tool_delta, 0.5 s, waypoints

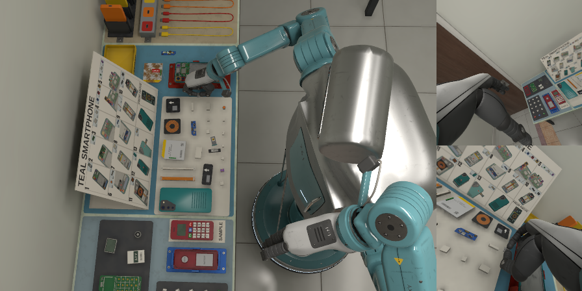R -117 1417 649, -1 99 -12, -99 1 15, 0, tips 18 36 106, 19 56 108, 7 43 65. L 111 813 99, 0 100 0, 97 0 24, 96, tips 15 12 123, 21 -106 124, 4 -106 125. Base. Camera 2296, -3 95 32, 100 4 0

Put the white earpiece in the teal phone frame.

R427570497501500496501t500503498i500497499m500500500 L500500500 B500500500
